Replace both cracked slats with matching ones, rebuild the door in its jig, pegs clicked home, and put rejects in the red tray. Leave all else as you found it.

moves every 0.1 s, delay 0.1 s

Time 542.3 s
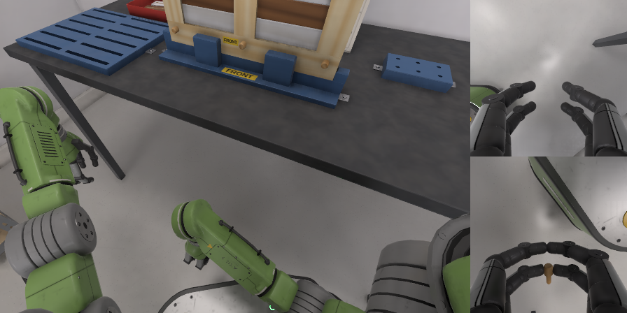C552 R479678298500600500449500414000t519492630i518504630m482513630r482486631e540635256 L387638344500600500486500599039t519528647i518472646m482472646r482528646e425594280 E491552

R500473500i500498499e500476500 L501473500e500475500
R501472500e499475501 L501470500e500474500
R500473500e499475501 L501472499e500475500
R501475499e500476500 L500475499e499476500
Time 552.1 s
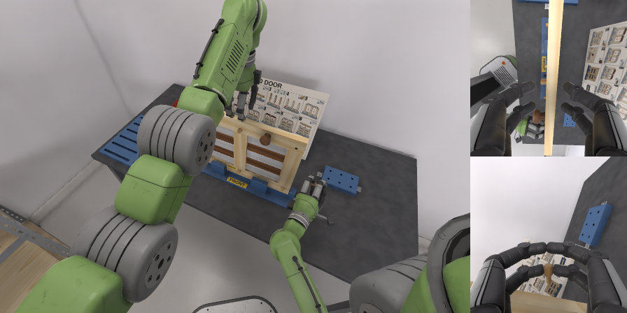C552 R573658346558501581528593478000t519491630i518504630m482513630r482486631e555637223 L506606378500600500543500590039t519528647i518472646m482472646r482528646e478563308 E491552

R507502508503493483500
R506502507503493482500 L499499499501500500500
R506503507502493482500
R505503507501493483500
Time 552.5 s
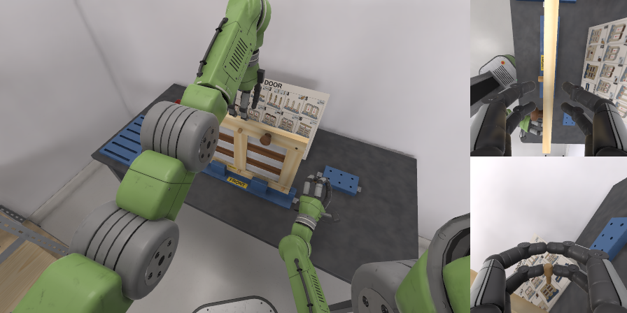C552 R576658350548484586553584486000t519491630i518504630m482513630r482486631e550640224 L508606379500600500543500590039t519528647i518472646m482472646r482528646e480562309 E491552

R505502508501492483500
R506502508500492483500
R507503509500491483500
R507503509499491483500
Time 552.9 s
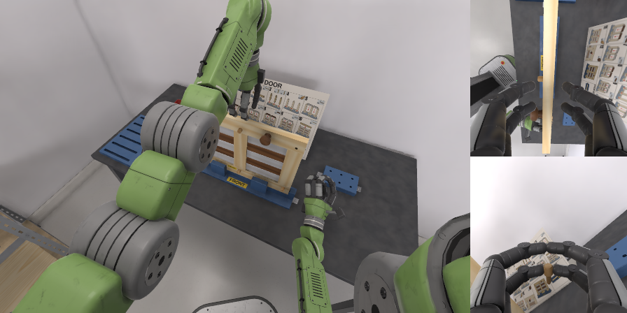C552 R578659354533474591573568493000t519491630i518504630m482513630r482486631e544643228 L508606379500600500543499590039t519528647i518472646m482472646r482528646e480562309 E491552

R507503510498490483500
R507503511497490484500
R508504511496490484500
R509504511495490484500
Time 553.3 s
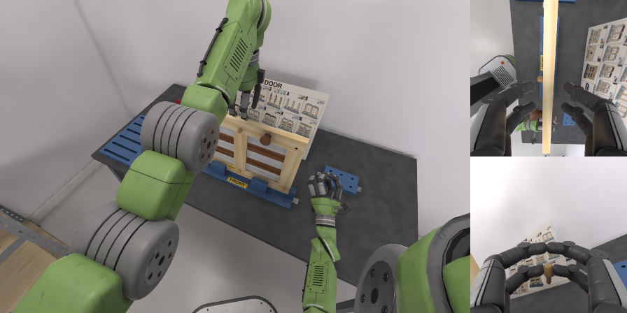C552 R582661359513471595587549503000t519491630i518504630m482513630r482486631e542645237 L508606379500600501543499590039t519528647i518472646m482472646r482528646e480562309 E491552

R510504512494489484500
R511504513494489485500
R511505513493489486500
R511505513492489486500
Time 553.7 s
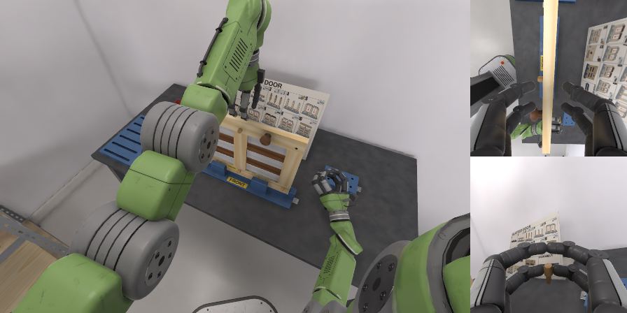C552 R586664365493477597595529514000t519491630i518504630m482513630r482486631e546646247 L508606379500600501543499590039t519528647i518472646m482472646r482528646e480562309 E491552

R512505513491489486500
R513505514490490487500
R513505514490490487500
R513505514489489487500
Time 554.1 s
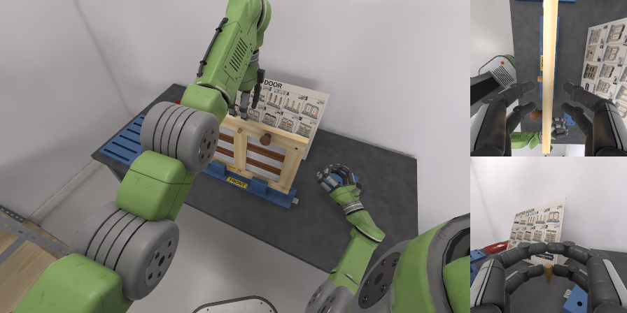C552 R591667371475493597596513526000t519491630i518504630m482513630r482486631e554645256 L508606379500600501543499590039t519528647i518472646m482472646r482528646e480562309 E491552

R513505514489490488500
R514506515488490489500
R512509513489491490500
R508517508492494493500
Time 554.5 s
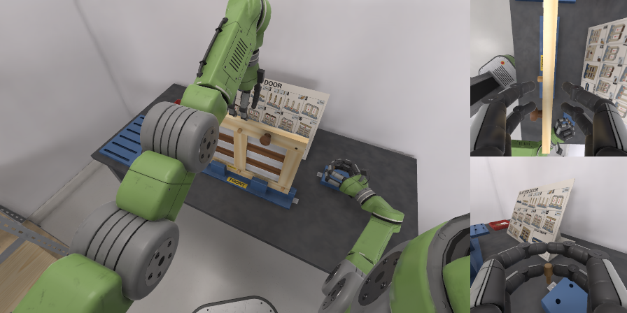C552 R596670377461513591592502539000t519491630i518504630m482513630r482486631e565641266 L508606379500600501543499590039t519528647i518472646m482472646r482528646e480562309 E491552

R504525503496497496500
R501523501498499498500
R499517500
R499509499
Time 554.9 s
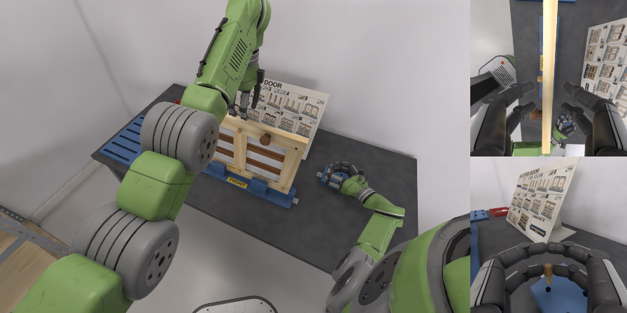C552 R598680379458520589591500543000t519491630i518504630m482513630r482486631e572639273 L508606379500600500543499590039t519528647i518472646m482472646r482528646e480562309 E491552

hold
hold
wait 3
L498500498
R498498498 L497500497
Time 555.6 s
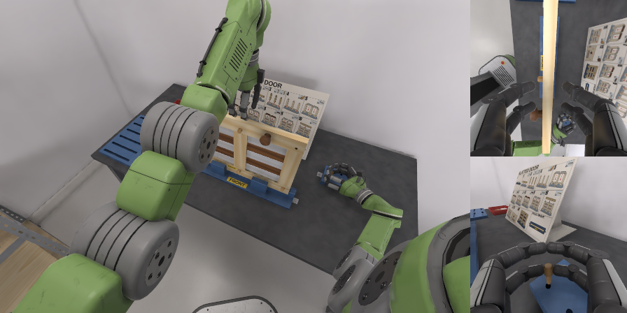C552 R598682379459520589591500542000t519491630i518504630m482513630r482486631e573638273 L508606379500600500543500590039t519528647i518472646m482472646r482528646e480562309 E491552

Re503495503
Re504494504
L498499498
hold
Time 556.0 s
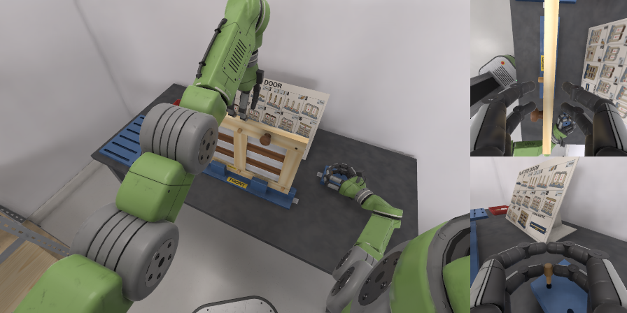C552 R598682378459520589591500542000t519491630i518504630m482513630r482486631e573638273 L507606378500600500543499590039t519528647i518472646m482472646r482528646e479563308 E491552

hold
R499501500 L498506499
R499504500 L498513499
R498505500501499500500 L498519499499501500500
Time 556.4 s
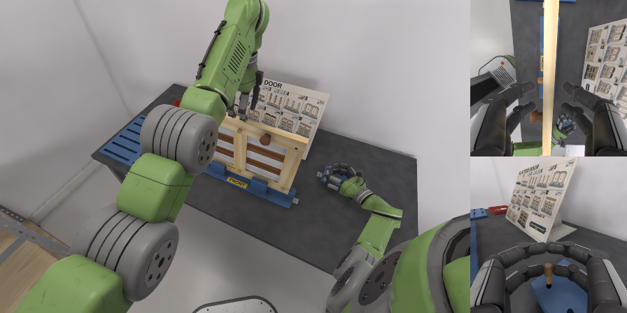C552 R598682379459520589591500542000t519491630i518504630m482513630r482486631e573638273 L507608379500600500543500590039t519528647i518472646m482472646r482528646e479564309 E491552

R498505500 L499520499
R499506500 L499518499500500500500
R499507500 L499515498
R499506500 L499508497
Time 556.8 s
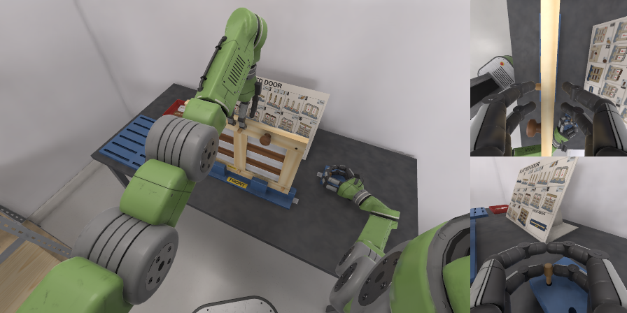C552 R597685379458520589590500543000t519491630i518504630m482513630r482486631e574637275 L507616379500600500544500590039t519528647i518472646m482472646r482528646e479569309 E491552

R498507500 L499502497
R498506501
R498506501
hold
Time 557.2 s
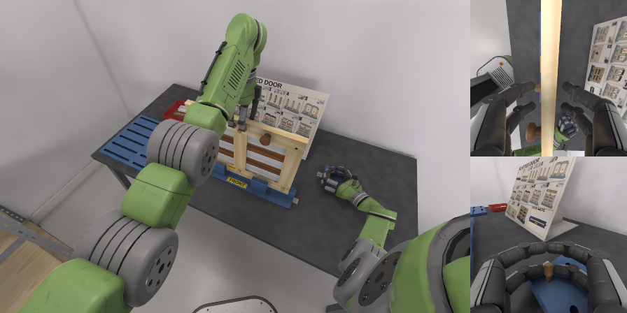C552 R597689380458520589590500543000t519491630i518504630m482513630r482486630e576636277 L507617379500600500544500590039t519528647i518472646m482472646r482528646e479572309 E491552

R499500500r500502499
L498499498
Rt500501500i500499499m500499500r500501499 Lt500494499i500505500m500504500r500495500
Rt500496500i500506500m500503500r500498500
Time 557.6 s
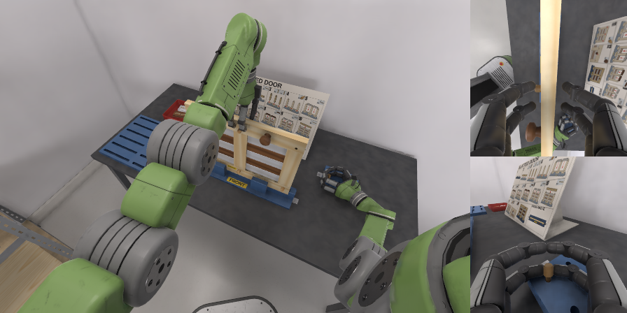C552 R597689380458520588590500543000t519491630i518504630m482512630r482487630e577635278 L507617379500600500544500590039t519528647i518472646m482472646r482528646e479571308 E491552

Rt500490502i500513501m500506501r500495501 Lt500494500m500504500
R499499499t500489502i500515501m500507501r500494501 Lt500496500i500504500m500504500r500495500
Rt500493500 Lt500496500i500504500m500504500r500495500
Rt500497499m500503500r500497500 Lt500495500i500504500m500504500
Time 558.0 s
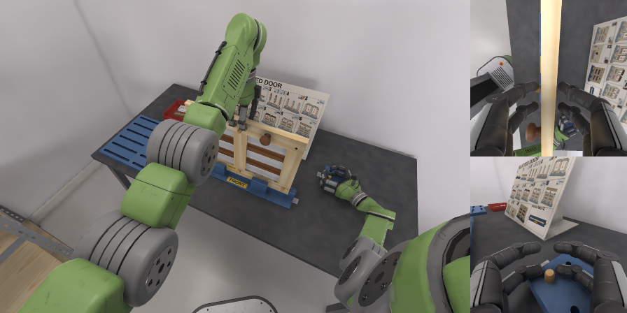C552 R597690380458520589590500543019t519482632i518517631m482518631r482482631e577635278 L507617379500600500544500590026t519520646i518478646m482477646r482522646e479571309 E491552

Lt500496500i500504500m500504500r500495500
Lt500496500i500504500m500504500r500495500
Lt499500500i500505500m500504500
Li500499500m500499500r500495500
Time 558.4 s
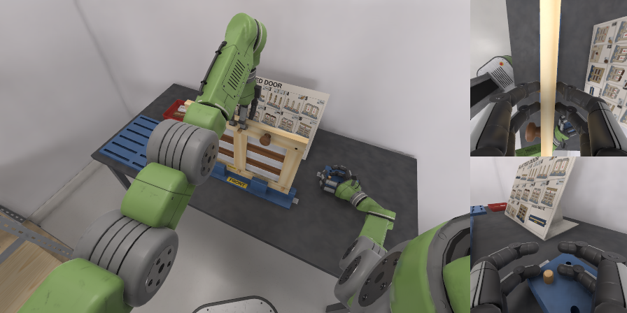C552 R597689380458520589590500543024t519480631i518520631m482520631r482480631e577635278 L507617379500600500544500590019t518517647i518481647m482481647r482517647e479571309 E491552

Lt500492497i500510496m500509497r500490496
Lt501479490i500527486m500527487r500473486
Lt501469483i500543474m500542474r500459473
Lt500468481i500545470m500545470r500457470
hold
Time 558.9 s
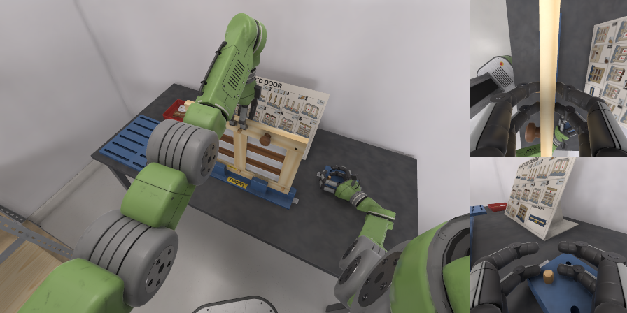C552 R597690380458520589590500543024t519480631i518520631m482520631r482480631e577636278 L507618379500600500544500590015t519514646i518483646m482483646r482514646e479572308 E491552

Li500544471m500543472
hold
Lr500458471
hold
hold
hold
L499497497
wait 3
R499489498
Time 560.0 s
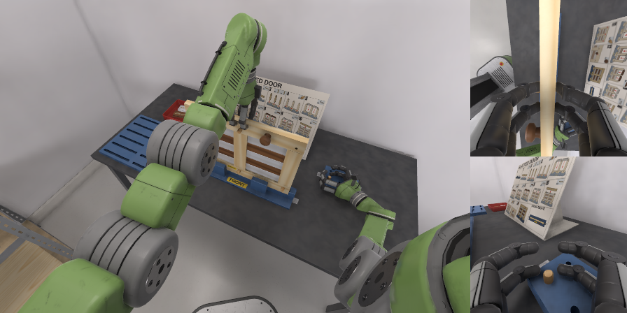C552 R597690380458520588590500543024t519480631i518520631m482520631r482480631e577635278 L507617379500600500544500590015t518514645i518483646m482483645r482514645e479572308 E491552

R499478498
R501466497503501500500
R503458496506503500500
R506458493511505500500
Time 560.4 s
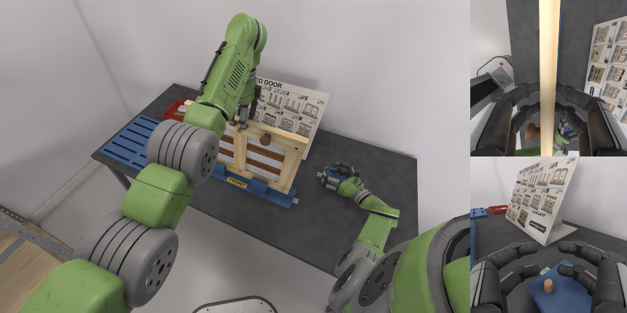C552 R597682380458519589591499542024t519480631i518520631m482520631r482480631e573637274 L507617379500600500544500590015t518514645i518483646m482483645r482514645e479571308 E491552

R509461492516507501500
R511464491518508501500
R512466491518508500500
R512466491519508500500
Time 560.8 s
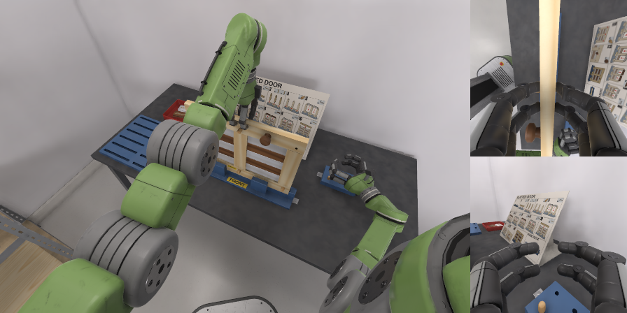C552 R601665377467501594594492533024t519480631i518520631m482520631r482480631e568640268 L507617379500600500544500590015t518514645i518483646m482483645r482514645e479572308 E491552

R512466491519509500500
R511467490518509500500
R511467490518509500500
R512466491519509500500
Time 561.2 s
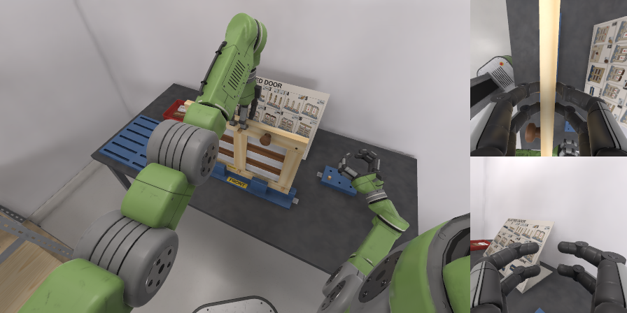C552 R606650374478477595597485519024t519480631i518520631m482520631r482480631e565641265 L507617379500600500544500590015t518514645i518483646m482483645r482514645e479572308 E491552

R512466491519508500500
R512467492518509500500
R512467492518509501500
R512468491518509501500
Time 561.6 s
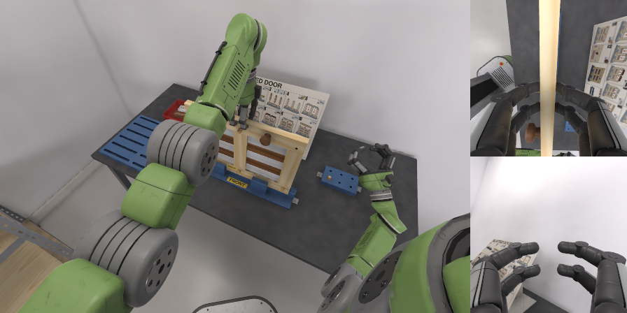C552 R612636370489454588598482503024t519480631i518520631m482520631r482480631e565642265 L507617379500600500544500590015t518514645i518483646m482483645r482514645e479572308 E491552

R512470490517510501500
R512472490517511502500
R512472490517511502500
R513474490516511503500
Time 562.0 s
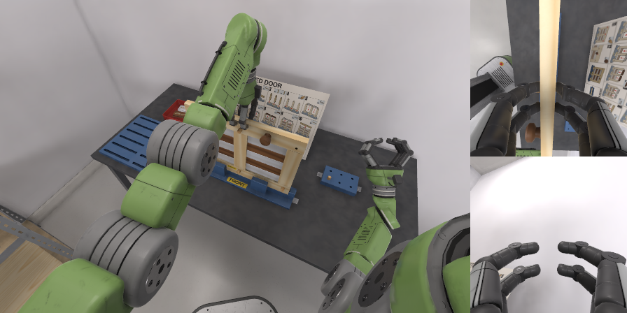C552 R618623367502433574598486485024t519480631i518520631m482520631r482480631e565641267 L507617379500600500544500590015t518514645i518483646m482483645r482514645e479572308 E491552

R513476489515512504500
R514479489514513505500 Li501544471m501543471r501458472
R513482489513513506500
R514485488512513507500
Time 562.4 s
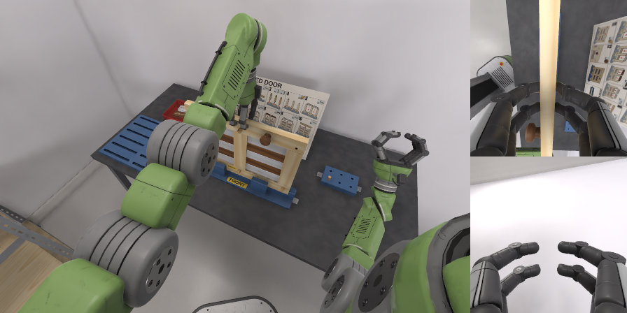C552 R624612362517420557594496466024t519480631i518520631m482520631r482480631e566641270 L507617379500600500544500590015t518514645i518483646m482483645r482514645e479572308 E491552

R514487487512514508500
R514489487511514508500
R514493488510514509500
R514496488508514511500
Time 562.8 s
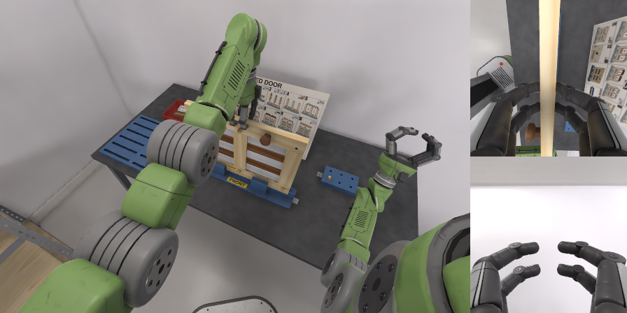C552 R631607357535414538585513449024t519480631i518520631m482520631r482480631e565640273 L507617379500600500544500590015t518514645i518483646m482483645r482514645e479572308 E491552

R514498487507514512500
R513501487507514512500
R513503487506513512500
R514506487505513513500
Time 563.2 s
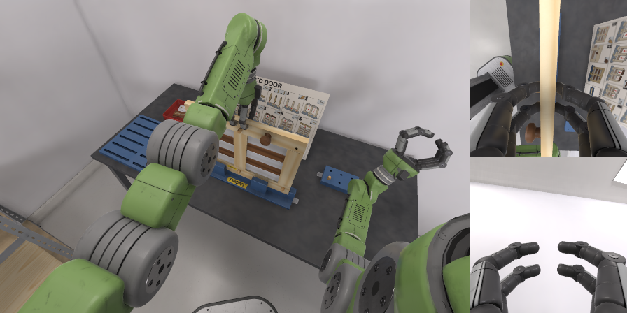C552 R638607352555419519570531435024t519480631i518520631m482520631r482480631e564639276 L507617379500600500544500590015t518514645i518483646m482483645r482514645e479572308 E491552

R513507487505513514500
R513510487504512515500
R513512487503512515500
R512513487502512516500
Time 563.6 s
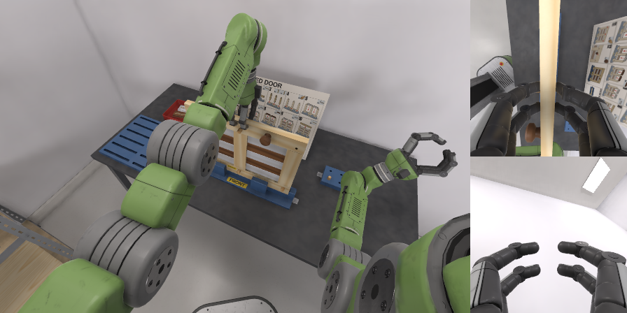C552 R645611346572431503549548427024t519480631i518520631m482520631r482480631e564638278 L507617379500600500544500590015t518514645i518483646m482483645r482514645e479572308 E491552

R511513488502511516500
R510515489502510516500
R509515490501509517500
R507515491501509517500
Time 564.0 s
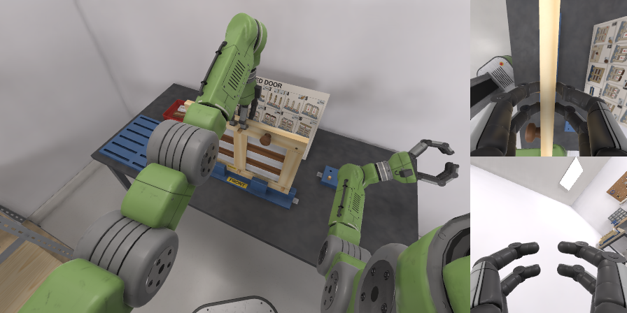C552 R651618341585449488524558422024t519480631i518520631m482520631r482480631e563637280 L507617379500600500544500590015t518514645i518483646m482483645r482514645e479572308 E491552

R506515492500508518500
R504515494500507518500
R502516495500506518500
R500515496499505519500
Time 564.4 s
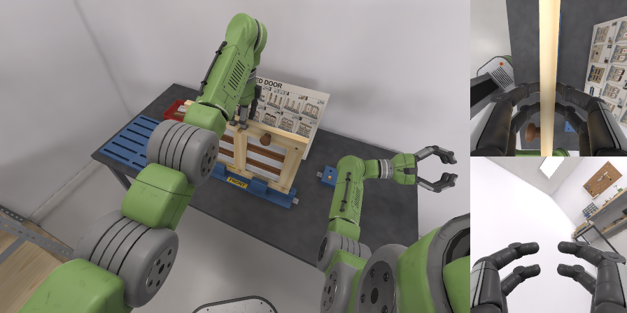C552 R654626338593472478500561421024t519480631i518520631m482520631r482480631e563636282 L507617379500600500544500590015t518514645i518483646m482483645r482514645e479572308 E491552

R498515497499504519500
R495515499499503519500
R494515501498502519500 Li501544471m501543470r501458472
R492515502498501519500 Li501544471m501543470r501458472
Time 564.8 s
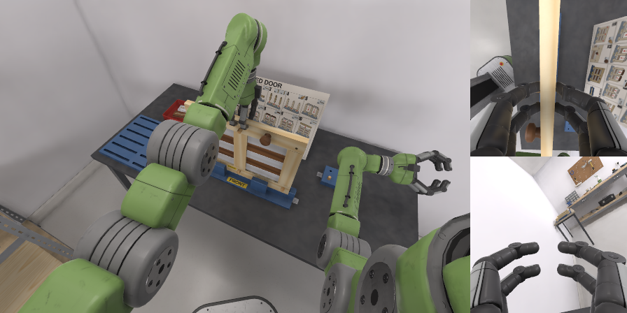C552 R654634337596497472479556420024t519480631i518520631m482520631r482480631e563634283 L507617379500600500544500590015t518514645i518483646m482483645r482514645e479572308 E491552

R491515502499500519500 Li501544471m501543470r501458472
R489515503498498519500 Lt499469481i501544471m501543471r501458472
R487514505498497519500 Li501544471m501543471r501458472
R485514507498496519500 Li501544471m501543471r501458472
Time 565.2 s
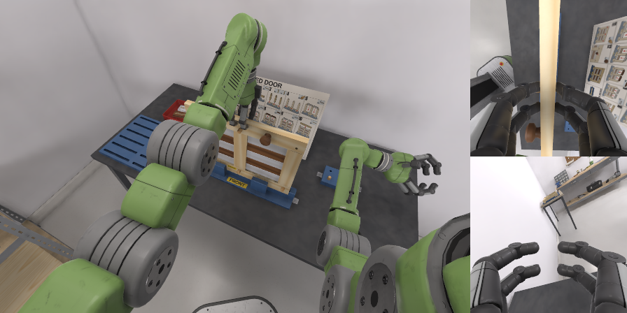C552 R650642339593522472465546418024t519480631i518520631m482520631r482480631e562632284 L507617379500600500544500590015t518514645i518483646m482483645r482514645e479572308 E491552

R484513508499496519500 Li501544471m501543470r501459472
R483513508499495519500 Li501544471m501543470r501459472
R482514509498494518500 Li501544471m501543470r501459472
R481513510498493518500 Li501544471m501543470r501459472
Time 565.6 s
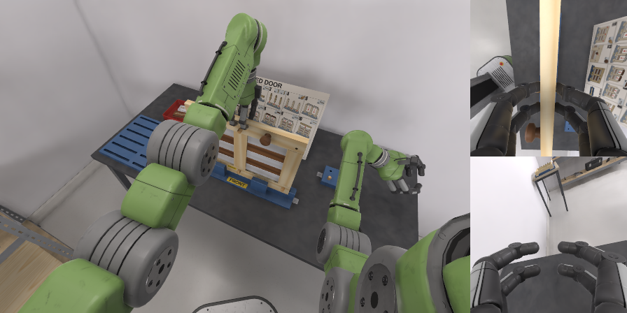C552 R644649343586546477459533415024t519480631i518520631m482520631r482480631e562631286 L507617379500600500544500590015t518514645i518483646m482483645r482514645e479572308 E491552

R480513510499492518500 Li501544471m501543470r501459472
R479512511500492518500 Li501544471m501543470r501459472
R480512511499492516500 Li501544471m501543470r501459472
R487506507500495510500 Li501544471m501543470r501459472
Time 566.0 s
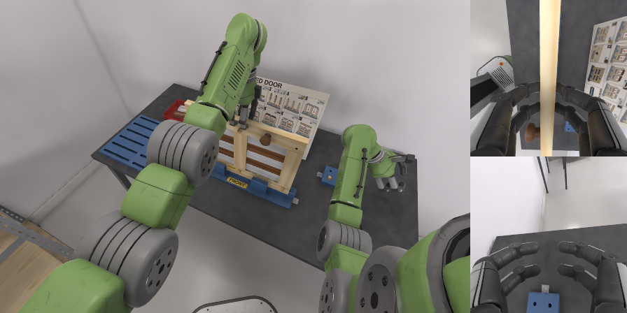C552 R635656348573567485462520410024t519480631i518520631m482520631r482480631e562629286 L507617379500600500544500590015t518514645i518483646m482483645r482514645e479572308 E491552

R495502501500498504500 Li501544471m501543470r501459472
Li501544471m501543470r501459472
Li501544471m501543470r501459472
Lt500469481i501544471m501543470r501459472
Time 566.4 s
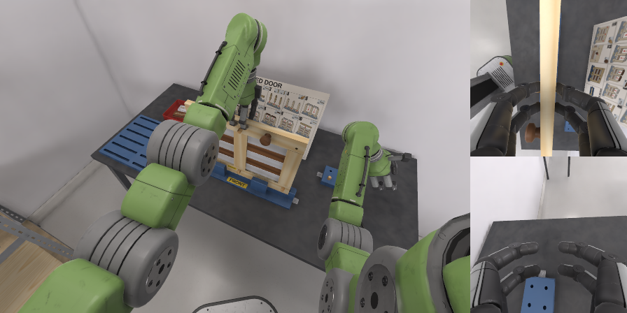C552 R632658350567573487465516408024t519480631i518520631m482520631r482480631e562628287 L507617379500600500544500590015t518514645i518483646m482483645r482514645e479572308 E491552

Li501544471m501543470r501459472
R494501502500498504500 Li501544471m501543470r501459472
R486506508500494510500 Li501544471m501543470r501459472
R479510512500492515500 Li501544471m501543470r501459472
